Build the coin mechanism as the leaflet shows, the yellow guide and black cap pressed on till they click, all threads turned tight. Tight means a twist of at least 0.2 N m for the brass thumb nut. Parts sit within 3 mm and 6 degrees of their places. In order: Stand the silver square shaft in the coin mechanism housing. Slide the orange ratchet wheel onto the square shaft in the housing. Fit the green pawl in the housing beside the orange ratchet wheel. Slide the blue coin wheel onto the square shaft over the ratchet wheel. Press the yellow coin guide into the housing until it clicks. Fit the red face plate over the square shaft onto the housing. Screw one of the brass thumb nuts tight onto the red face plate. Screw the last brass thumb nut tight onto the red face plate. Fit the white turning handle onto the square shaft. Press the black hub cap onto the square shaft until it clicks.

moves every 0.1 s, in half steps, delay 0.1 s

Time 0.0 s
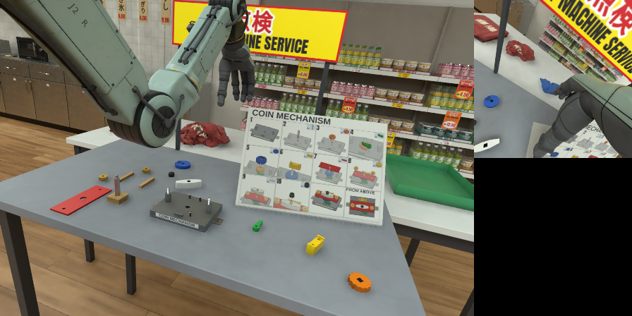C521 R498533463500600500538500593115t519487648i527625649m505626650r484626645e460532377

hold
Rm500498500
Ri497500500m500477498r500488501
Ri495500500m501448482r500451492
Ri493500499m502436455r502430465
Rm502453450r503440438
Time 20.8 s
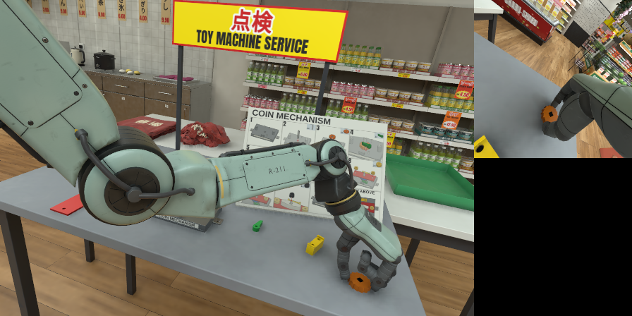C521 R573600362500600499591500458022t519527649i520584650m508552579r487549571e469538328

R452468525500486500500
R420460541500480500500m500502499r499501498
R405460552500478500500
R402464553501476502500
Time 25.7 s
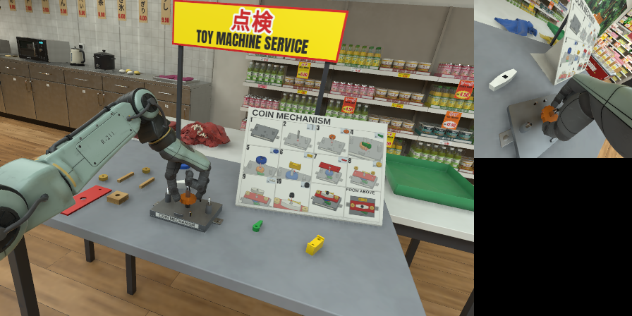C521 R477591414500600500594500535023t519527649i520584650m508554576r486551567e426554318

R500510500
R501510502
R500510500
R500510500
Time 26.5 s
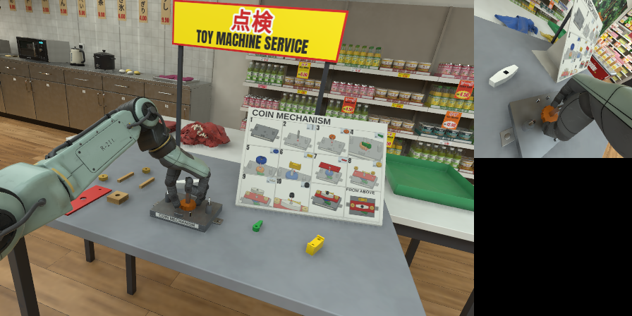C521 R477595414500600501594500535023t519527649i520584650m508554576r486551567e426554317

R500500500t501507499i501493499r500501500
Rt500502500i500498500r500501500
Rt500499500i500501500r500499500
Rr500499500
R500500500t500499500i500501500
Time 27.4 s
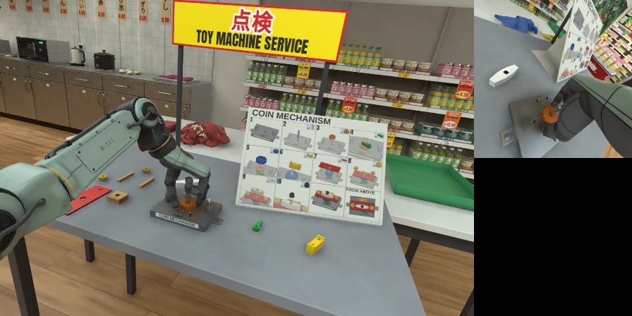C521 R477595413500600500594500535028t519523649i520587650m508554576r486550567e426554317

Rt500501500i500501500
R500490500i500499500
R500476500i500498500
R504444500499512498500m500499505r500499505
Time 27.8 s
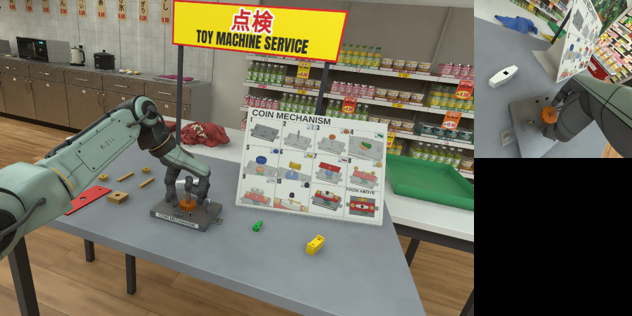C521 R477594414500600501594500535029t519523649i520589650m508554576r486550567e426554317

R514408497499532498500m500500507r501498507
R540402490499544498500m500500507r501498509
R576422481499548498500i500501500m499500507r500499507
R602466472499550498500m499499506r500500505
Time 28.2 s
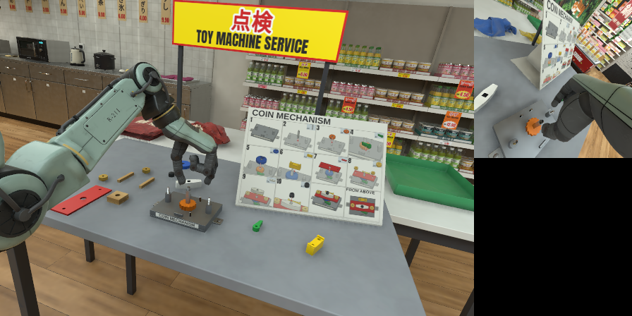C521 R483576412501600501599499512028t519523649i520588650m508553583r487548576e428552326

R616510467499550498500
R616544467498550496500
R610562470498550496500m500500501
R595566475498546496500m500500501
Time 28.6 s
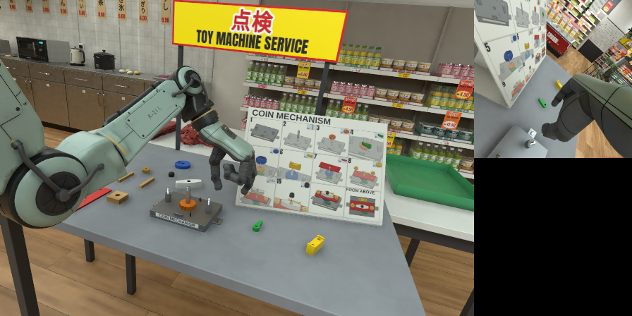C521 R507580405502600500597498475028t519523649i520589650m508552588r487548579e437548335

R577564478498538496500
R551550485498528496500
R528532490499518498500
R512516496
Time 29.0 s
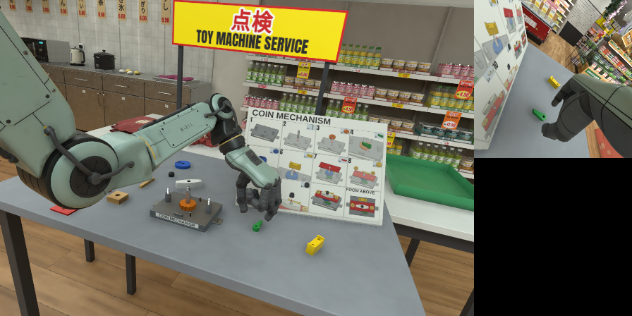C521 R522592402503600498587497451028t519523649i520589650m508552589r487548579e445544341

R504506498
hold
hold
R500502500
R501516502t500504500i500497500
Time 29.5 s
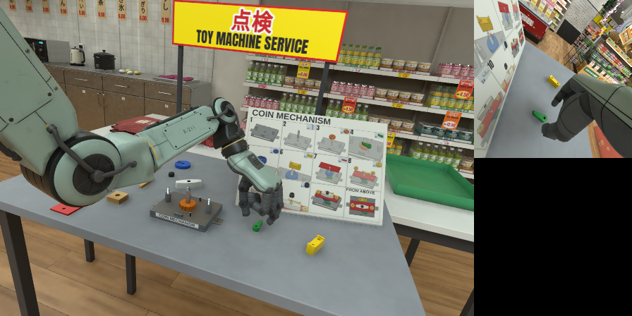C521 R523593401503600498586496450028t519523649i520589650m508552589r487548579e446543341

R501530502502500499500t500505500i500496500
R502532499t500505500i500496500
R502528499t500504500i500496500
R500516500t500504500i500496500
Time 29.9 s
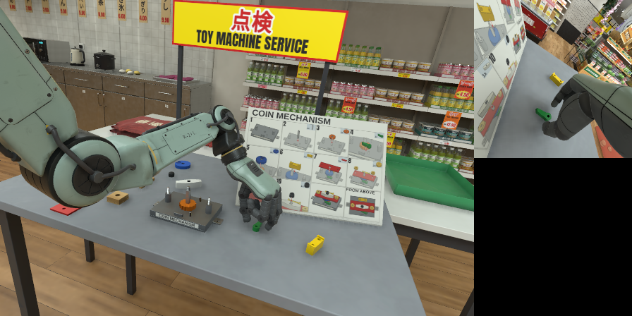C521 R523598401503600499586496450022t519528649i520586650m508552589r487548579e446543341

Rt500504500i500496500
Rt500504500i500495500
Rt500505500i500495500
Rt500505500i500495500
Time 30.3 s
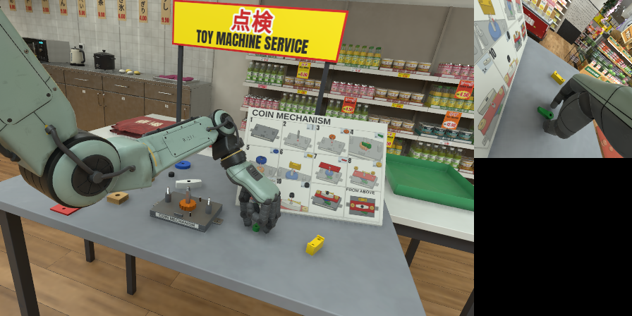C521 R523600401503600499586497450017t519532649i520582650m508552589r487548579e446543341

Rt500505500i500495500
Rt500505500i500495500
Rt500505500i501495500
Rt500506500i501495500
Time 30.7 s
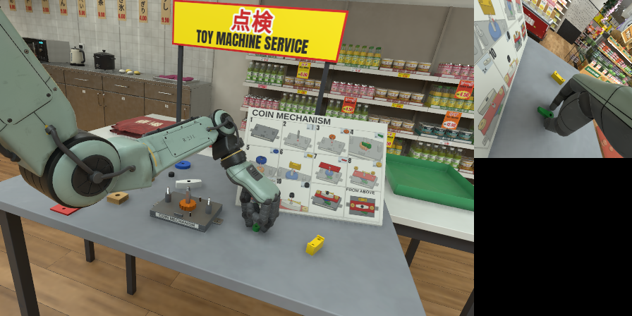C521 R523600401503600499586497450008t519537649i521575650m508552589r487548579e446543341

Rt500506500i501495500
Rt500502499i500499500
Rt500505498i500496498m500500499
Rt501509497i501492497m500500496r500500497
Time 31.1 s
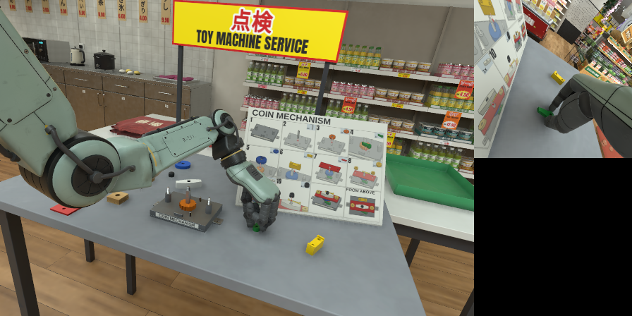C521 R523600401503600499586497450004t519540650i521573651m508552589r487548579e446543341

Rr500500496
Rt501508498m500500496
Rm500500496r500500497
R500500500500498500500r500500497
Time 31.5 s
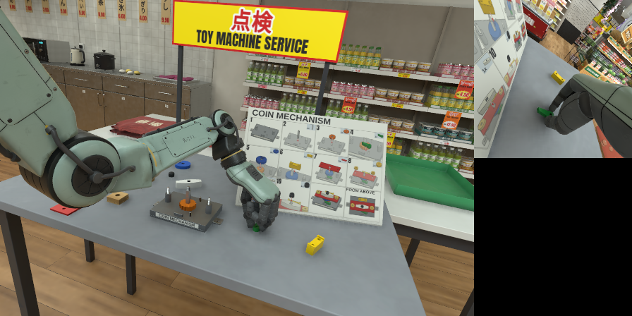C521 R523600401503600499586497450003t519540649i521572650m508552585r487548576e446543341

R496492497500492500500m500500496r500500497
R492482493500486500500m500500496r500501497
R477476482500472500500r500501497
R462474475500460500500m500500497r500501497
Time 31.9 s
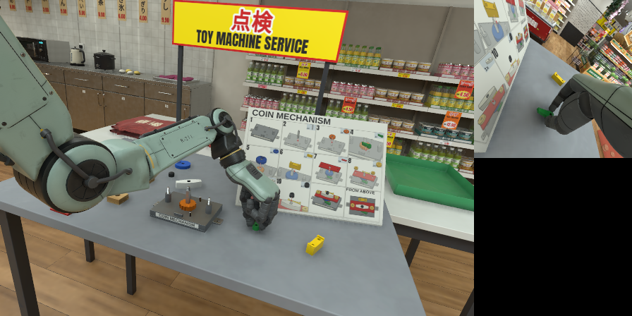C521 R522598401503600499589497455003t519540649i521572650m508553580r487549572e445545339

R450474469501452502500m500501497r500501497
R443476469499446503500
R438478476499442503500
R434480485501442502500m500501499r500502499
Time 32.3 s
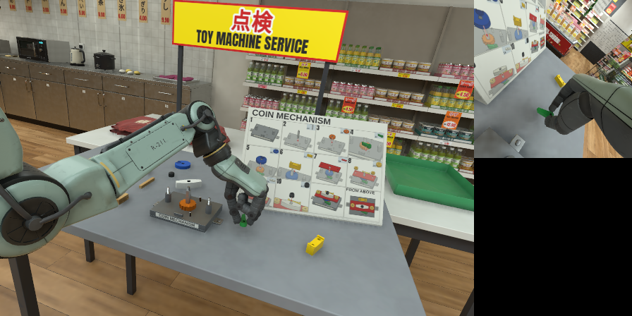C521 R512593395503600500599497488003t519540649i521572650m508554577r487550568e434552323

R432484495501442502500
R430486505499442503500
R431488518499442503500
R434492530499442503500
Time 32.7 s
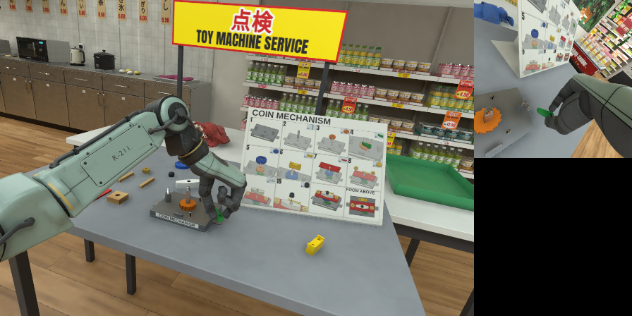C521 R497589393502600500595498532004t519540649i521572650m508555576r487552567e425555308

R439498539499442503500
R444506540499446503500
R459510535502456504500
R475514522502470504500
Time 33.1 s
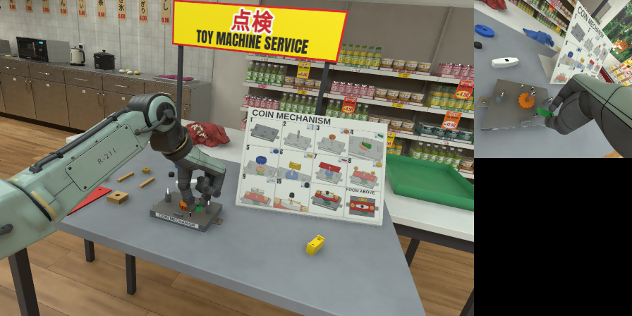C521 R483588400501600499573500569004t519540649i521572650m508555576r487552567e423555305

R489512510501484502500
hold
hold
hold
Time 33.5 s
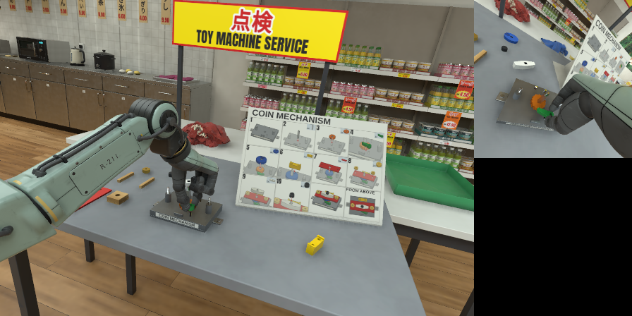C521 R480590403500600500562500579004t519540649i521572650m508555576r487552567e423555305

R500502500500502500500
R498506501500506500500
R498510501500506500500
R500510500
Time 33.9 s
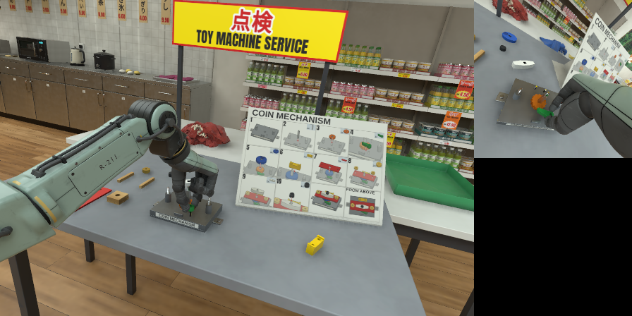C521 R480591403500600500564500577004t519540649i521572650m508555576r487552567e423555305

R500510500
R500510500
R500510500
R499510498
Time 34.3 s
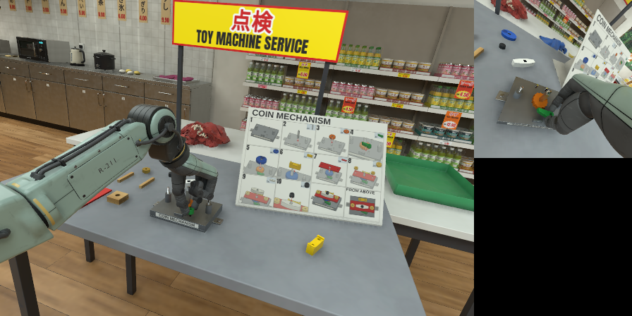C521 R480593403500600500564500577004t519540649i521572650m508555576r487552567e423555304

R499510498t503508498i501494498
R500510500
R500508500
hold
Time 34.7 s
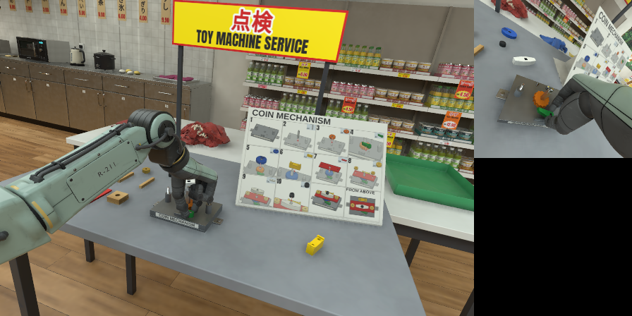C521 R480595403500600500564500577004t519541649i522572650m508555576r487552567e422555304

hold
R498502501t502506499i501495499
R498500501t500502500i500498500
Rt500499500i500501500
hold
Rt501499500
R500498500t501498500i500501500
